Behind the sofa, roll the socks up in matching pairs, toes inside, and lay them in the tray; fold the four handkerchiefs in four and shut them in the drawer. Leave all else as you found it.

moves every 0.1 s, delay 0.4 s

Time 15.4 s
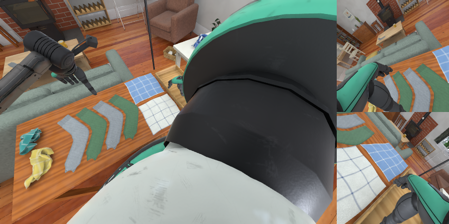C561 R515656380500600499422501562096t515488623i521606624m504606625r487607622l472604602e578543334 L414590331500600500579500438096t515512623i521394624m504394625r487393622l472396602e409549234 E448560

hold
E508499
E530498
E562495
E595493
E623491
E642490
E649489
E643489
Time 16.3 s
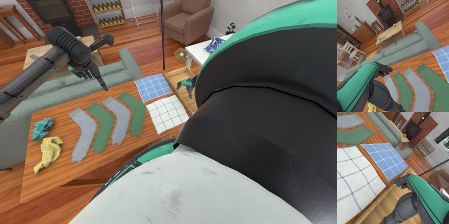C560 R536656376500600499432500573096t515488623i521606624m504606625r487607622l472604602e592543322 L430590342500600500569500427096t515512623i521394624m504394625r487393622l472396602e410550247 E457559

E625490
E597493
E561496
hold
hold
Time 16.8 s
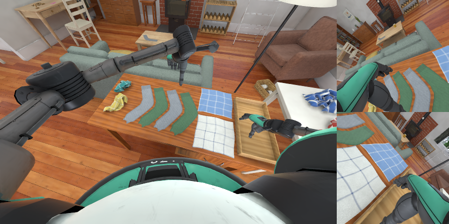C557 R624657315500600500499500600096t515488623i521606624m504606625r487607622l472604602e629544237 L523591361499600500502500400096t515512623i521394624m504394625r487393622l472396602e444551304 E499556

hold
hold
hold
hold
hold
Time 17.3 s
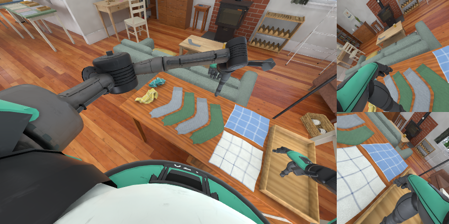C556 R642657278500600500526500597096t515488623i521606624m504606625r487607622l472604602e625545201 L557591350499600500475500403096t515512623i521394624m504394625r487393622l472396602e466551317 E515555

hold
L500502500
R499499500e501500500 L500504500e500504500
L500505500e500506500
R498501500e501501501 L500505500e500507501
R499500502e501500501 L500504500e500505501
Re501501501 L499505500e500507500
R499499502 L500503500e500505500
L500503500
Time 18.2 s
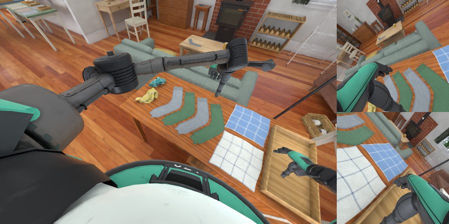C556 R642656277500600500526500596096t515488623i521606624m504606625r487607622l472604602e625544201 L557592350499600500475500403096t515512623i521394624m504394625r487393622l472396602e466552317 E515555

L500503499
hold
hold
hold
B501501500
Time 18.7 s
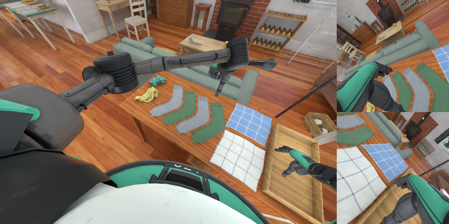C556 R642654277500600499526501596096t515488623i521606624m504606625r487607622l472604602e626541201 L557591350499600500475500403096t515512623i521394624m504394625r487393622l472396602e466551316 E515555

B506507502
L499500501 B513517505
B521528508
B528537510
B534544512
B537548514
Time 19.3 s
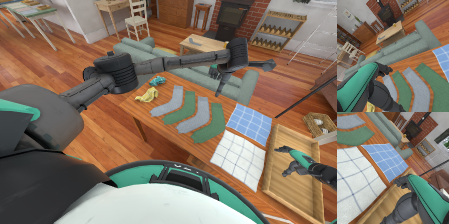C556 R642654278500600500527500596096t515488623i521606624m504606625r487607622l472604602e625541202 L557591350499600501475500403096t515512623i521394624m504394625r487393622l472396602e465552318 E515555

B538549514
B536548514
B534545513
R500500498 B530539511
B523530508
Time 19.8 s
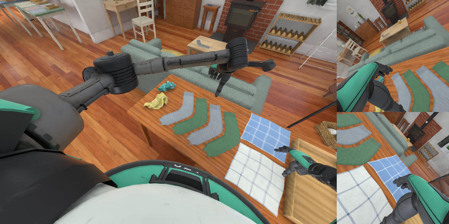C556 R642653277500600500527500596096t515488623i521606624m504606625r487607622l472604602e624541204 L557592350499600500475500403096t515512623i521394624m504394625r487393622l472396602e463551319 E515555

B515520506
B508510503
R503501496501500501500
hold
hold
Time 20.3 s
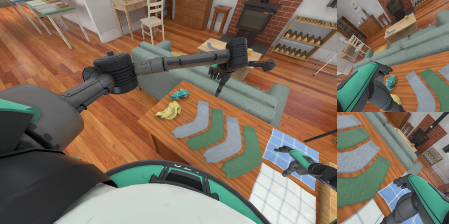C556 R643653277500600499527501596096t515488623i521606624m504606625r487607622l472604602e627541199 L557592349500600500475500403096t515512623i521394624m504394625r487393622l472396602e467551315 E515555

hold
hold
R499499501
hold
hold
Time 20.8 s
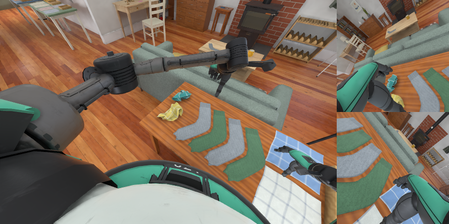C556 R642654278499600500527500596096t515488623i521606624m504606625r487607622l472604602e625541202 L557591350499600500475500403096t515512623i521394624m504394625r487393622l472396602e465552317 E515555

hold
hold
R494490515t500505501i500495501m500495500r500495500l500497502 L501504487500505500500t500495501i500505501m500505500r500505500l500503502
R489481529t500510501i500490501m500489500r500489500l500492504e502494509 L502507474500511500500t500490501i500510501m500511500r500511500l500508504
R489480530t500511501i500488501m500488500r500488500l500491504e503495510 L502508473500511500500t500489501i500512501m500512500r500512500l500509504
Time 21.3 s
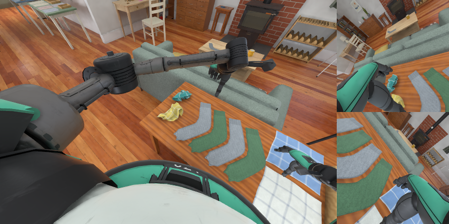C556 R642654277500600500527500596096t515488623i521606624m504606625r487607622l472604602e626541201 L557592350499600500475500403096t515512623i521394624m504394625r487393622l472396602e466551316 E515555

R493484522t500513500i500488500m500488500r500488500l501492504e502496507 L502506478500509500500t500487500i500512500m500512500r500512500l501508504
R495486519500500499500t500512500i500489500m500488500r500488500l501494503e500503502 L502505480500508500500t500488500i500511500m500512500r500512500l501506503e498503499
R494484522500501499500t500512500i500489500m500488500r500488500l500491503e498513496 L503506477499509500500t500488500i500511500m500512500r500512500l500509503e496503499
R490479531t500513500i500489500m500488500r500488500l500489502 L503508472499511500500t500487500i500511500m500512500r500512500l500511502
R485475538t500511500i500489500m500489500r500489500l500488500 L503508468500513500500t500489500i500511500m500511500r500511500l500512500
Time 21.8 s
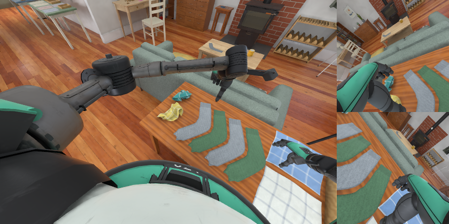C556 R639648286500600500527500596084t515497624i521596626m504597625r488597622l472597606e627539204 L558594342500600501464500407084t515503624i521404626m504403625r488403622l472403606e464553316 E515555

R484475538i500497500m500499500r500495500l500495499 L503510467500513500500i500503500m500501500r500505500l500505499
R487475536t500499500i500499500m500499500l499503499 L503509467499513500500t500501500i500501500m500501500l499497499
R488476536t500502500i500498500m500497500r500498500l499505499 L504509467499514500500t500498500i500502500m500503500r500502500l499495499
R488477536t500509499i500493499m500495499r500498500l500497499 L504509467500514500500t500491499i500507499m500505499l500503499e499504499
R489476536t500501500i500498500m500498500l500501499 L504510467500513500500t500499500i500502500m500502500l500499499e500503499
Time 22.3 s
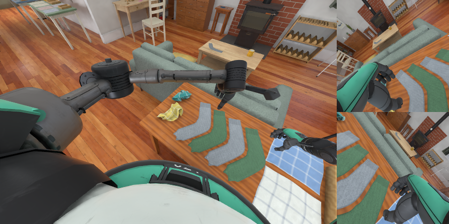C556 R635640298500600499527501596052t515513624i521580626m504581625r488581622l473583611e625548204 L560597330499600500449500414052t515486624i521420626m504420625r488419622l473417611e461556316 E515555

R488476536t500506499i500496499m500498499l500497500 L503510467499513500500t500494499i500504499m500502499l500503500
R488476535t500497500i500502500m500500501l500497500 L504509467499513500500t500503500i500498500m500500501l500503500
R487477535i500501500 L503509467499513500500i500499500
R488477535 L504509467500514499500
R488477535 L503509466500514500500
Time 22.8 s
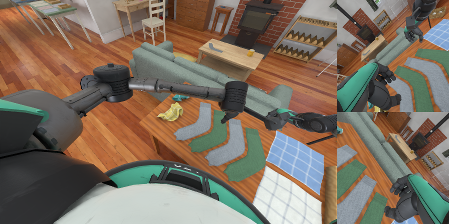C556 R627627319500600499527501596036t515522624i521573625m504575625r488575622l472580609e622563212 L562603311499600501428500431036t515478624i521427625m504425625r488425622l472420609e461559315 E515555

R488477535 L504509467500513500500e507503497
R490481527 L503507474499510500500e505501498
R495490514
L500500497500501500500
R500500499501501500500
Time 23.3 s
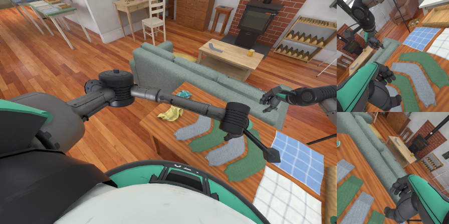C556 R620614338500600499527501596040t515520624i521574625m504575626r488575622l472577609e617571230 L564608293500600500413500451040t515480624i521426625m504425626r488425622l472423609e463563313 E515555

hold
hold
hold
hold
hold
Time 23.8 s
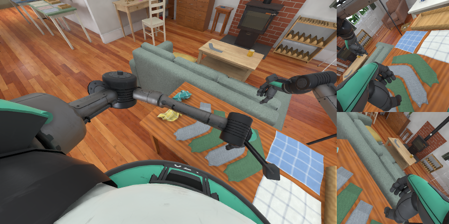C556 R617610346500600499526501596040t515520624i521574625m504575626r488575622l472577609e615572238 L565610286500600500409500459040t515480624i521426625m504425626r488425622l472423609e465563312 E515555

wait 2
R500502500 L499501501
R500506500e500506500 L499505501e497516496
R500512500e499514501 L500511500e497529493
R500518500e499522501 L500519499e498537493
R500522500e498526501 L501522500e498538493
R499525500e498527501 L500525500e498539493
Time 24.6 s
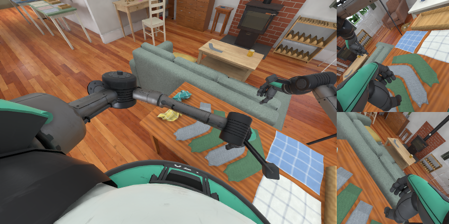C556 R617610345500600500527500596040t515520624i521574625m504575626r488575622l472577609e615572237 L565610286500600500409500459040t515480624i521426625m504425626r488425622l472423609e465563313 E515555

R499523500e499525501 L500523500e498535494
R500522500e500524501 L500521499e499532496
R500520500e500523501 L500520500e500530497
R500521500e500523501 L500521500499500500500e499530497
R500519500e500522502 L500519500e500529498
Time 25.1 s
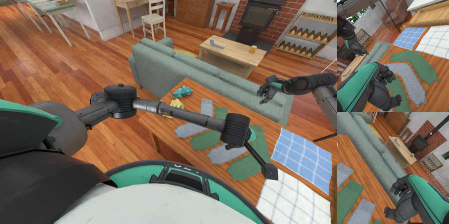C556 R617611344500600500527500596040t515520624i521574625m504575626r488575622l472577609e614574236 L565611285500600500409500459040t515480624i521426625m504425626r488425622l472423609e463572307 E515555

R500520500499500500500e501523502 L500519500e500529498
R500521500e501523502 L500521500e501531497
R499521500e501524501 L500521500e501531497
R500520500e501524500 L500520500e501530497
R500519500e501523500 L500520499e501530497
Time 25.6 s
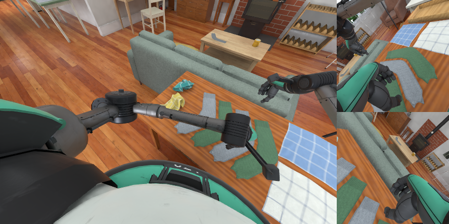C558 R616611342500600500527500596040t515520624i521574625m504575626r488575622l472577609e613573234 L564611283500600499409499459040t515480624i521426625m504425626r488425622l472423609e462576303 E515555

R500519500e502522501 L500519499e502529498
R500520500e502523500 L500520500e502530497
R500520500e501524501 L500520500e502531496
R499519500e501524500 L500520500e502532495
R499516500e502523501 L500516500e503532495
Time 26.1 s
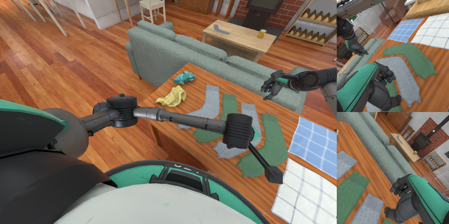C560 R616610339500600499527501596040t515520624i521574625m504575626r488575622l472577609e612573231 L563610279500600499409499459040t515480624i521426625m504425626r488425622l472423609e462579298 E515555

R500511500e503521501 L499512500501500500500e504530495
R500505500501499500500e501513501 L500505500e503520494
Le501509494
R499498500
R499501499
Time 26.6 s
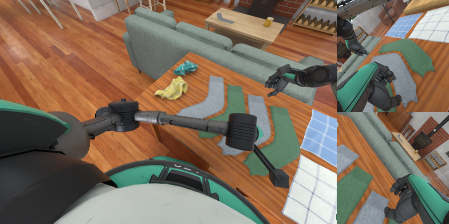C562 R614608335500600499527501596040t515520624i521574625m504575626r488575622l472577609e612575228 L562608276500600499409499458040t515480624i521426625m504425626r488425622l472423609e462585292 E515555

hold
hold
R499508500 L501508500
R498517500 L502517500
R497524500 L503524500
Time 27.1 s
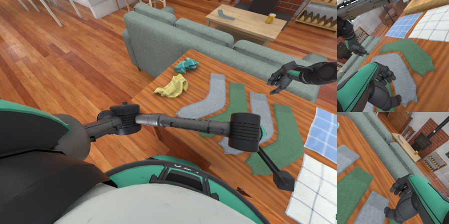C562 R614605334500600500526500596040t515520624i521574625m504575626r488575622l472577609e612574227 L562605275500600500409500458040t515480624i521426625m504425626r488425622l472423609e463587289 E515555

R497526500499501499500 L503525501
R497526500 L503525500
R496526500500500500500 L503525500
R497519499 L502519500500500499500
hold
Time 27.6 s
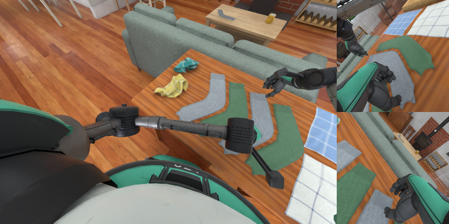C562 R613613334500600500527500596040t515520624i521574625m504575626r488575622l472577609e611576226 L563613275499600500409499458040t515480624i521426625m504425626r488425622l472423609e462588288 E515555

L500502500
R500500500
L500500500
R500501500 L500500500
R500502500 L500501500
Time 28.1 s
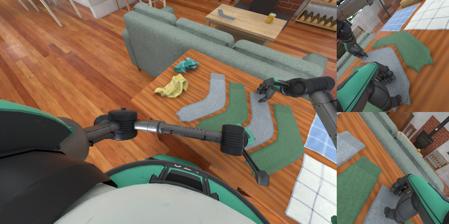C562 R612622334500600499527500596040t515520624i521574625m504575626r488575622l472577609e609579226 L564622275500600500409500459040t515480624i521426625m504425626r488425622l472423609e460590285 E515555

R500503500 L500503500
R500503500 L500504500
R500503500 L500503500
R500503500 L499503500
R500503500m500500499 L499504500m500500499
R500503500
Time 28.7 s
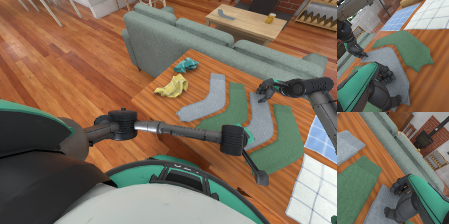C562 R612623334500600500527500596040t515520624i521574625m504575626r488575622l472577609e609579225 L564622275500600500409500459040t515480624i521426625m504425626r488425622l472423609e460590285 E515555

hold
R500503500
Rt500500501 Lt500501501m500500501
hold
Rm500500501
R500504499i500501501 L500503500
Rt500501500r500499500 Lt499500500m500501500r500501500
Rt500506500i500495500m500495500r500495500l500495500 Lt500495500i500504500m500505500r500505500l500505500
R500504500i500494500
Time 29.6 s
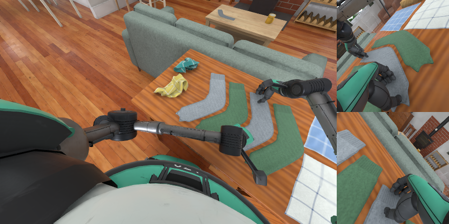C562 R612623334500600500527500596040t515519625i521574625m504574625r488575622l472577609e609580226 L564623275501600500409501459039t515480625i521426625m504425625r488425622l472423609e460590285 E515555

R500503500i500493500m500495500r500495500l500495500 Lt500495500i500504500m500505500r500505500l500505500
Rt500506500i500494500m500495500r500495500l500495500 Lt500494500i500504500m500505500r500505500l500505500
Rt500506500i500493500m500495500r500495500l500495500 Lt500494500i500504500m500505500r500505500l500505500
Rt500507500i500493500m500495500r500495500l500495500 Li500504500m500505500r500505500l500505500
Rt500507500i500493500m500495500r500495500l500495500 Lt500494499i500504500m500505500r500505500l500505500
Rt500507499i500493499m500495500r500495500l500495500 Lt500494499i500504500m500505500r500505500l500505500
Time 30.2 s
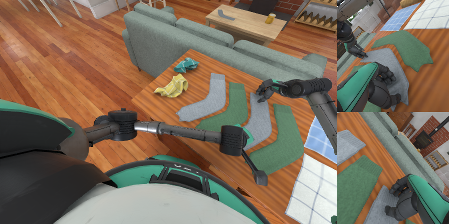C562 R612623334500600500527500596030t515523625i521568626m504569625r488570622l472572609e609580226 L564623275500600500409500459032t515477625i521430625m504430625r488431622l472428609e460590285 E515555

Rt500508499i500493499m500495500r500495500l500495500 Li500505500m500505500r500505500l500505500
Rt500508499i500494500m500495500r500495500l500495500 Lt500496500i500505500m500505500r500505500l500505500
Ri500495500m500495500r500495500l500495500 Lt500497500i500505500m500505500r500505500l500505500
Rt500506500i500495500m500495500r500494500l501495500 Lt500497500i500505500m500505500r500505500l500505500
Rt500506500i500494499m500495500r500494500l501494500 Lt500496500i500505500m500505500r500505500l500505500
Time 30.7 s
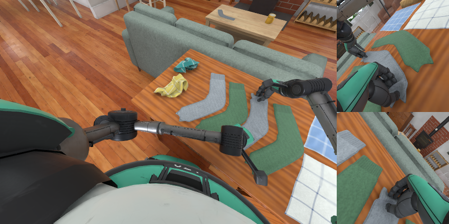C562 R612623334500600500527500596016t515529625i521559626m504562625r488562622l472564609e609580226 L564623275501600500409501459019t515470624i521434625m504437625r488438622l472436609e460590285 E515555

Rt500507499i500494499m500495500r500494500l500495500 Lt500496500i500506500m500505500r500505500l501505500
Rt500503499i500495499m500495500r500494500l500495500 Lt500496500i500506500m500505500r500505500l501506500
Rm500494500r500494500l500495500 Lt500496500i500507500m500506500r500506500l500506500
Ri500496499m500494500l500495500 Lt500495500i500507499m500506500
Rt502518495i499492497m500497498 Lt500495500i500508498m500506499
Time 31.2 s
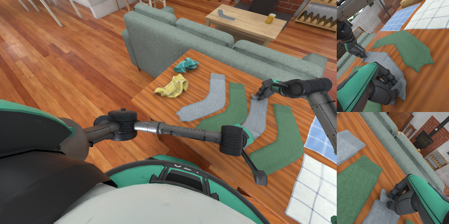C562 R612623334500600500527500596002t515535626i521551626m504554626r488553622l473556609e609580226 L564623275501600500409501459007t515464624i521441626m504443626r488446622l472444609e460590285 E515555

Rt503531488i498487494m501495496 Lt500493500i500507498m500501499
Rt505539482i497482491m501493494 L499503500t501495499i500504499m500502499
Lt502483493i499511496m500506497
R500503500i495484492m500493496 L499503500t503471487i498518493m501510496
Ri496482491 Lt505464482i498521491m501512495
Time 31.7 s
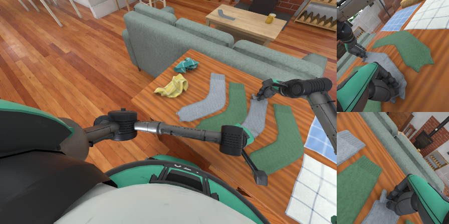C562 R612623334500600500527500596000t515534626i521548625m504549626r487547622l472549609e609580226 L564623275501600500409501459000t515462625i521447626m504449626r488452622l472451609e460590285 E515555

Rt505536483
Ri497480491m501492496
L500504500
Li499521490
L499503500
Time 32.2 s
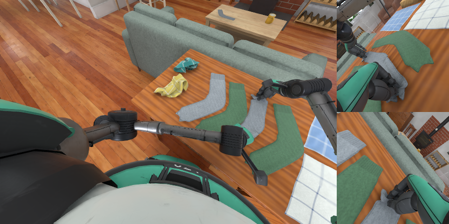C562 R612623334500600500527500596000t514538625i522550626m504549624r488547622l472548609e609580226 L564623275501600500409501459000t514459625i520449626m503450626r488453622l472451609e460590285 E515555

hold
hold
R501504500
hold
R501503500
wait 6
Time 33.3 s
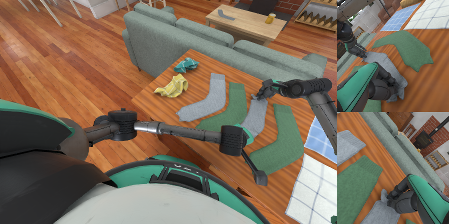C562 R612623334500600500527500596000t514538625i522550625m505550625r488547622l472548609e609580226 L564623275501600500409501459000t514458625i521448626m502451626r488453622l472451609e460590285 E515555

hold
hold
hold
hold
hold
hold
hold
hold
hold
Lt505467483
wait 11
R504493495 L505494499
R507483491 L511484497
R507476490 L513477496
R504475490 L510475497
R502474492 L507474500
R499474495 L505474501e513486512
R497472498 L503474503500500501500e511478522
R496471499 L501472505e509472527
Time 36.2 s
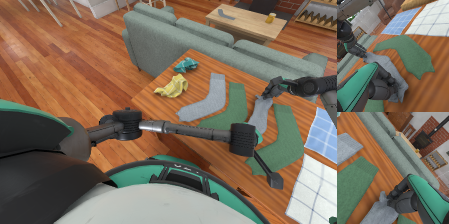C562 R614618331500600500527500596000t514539625i522550625m505550625r488546622l472548609e611577223 L567618274500600500409500459000t514457624i521448626m502451626r488453622l472451609e464589285 E515555

R494470500 L498470506e506470527
R492471501 L496471506e503468526
R491474502 L495474507e501472522
R490478504 L494478508e498481515
R489485506 L492484509
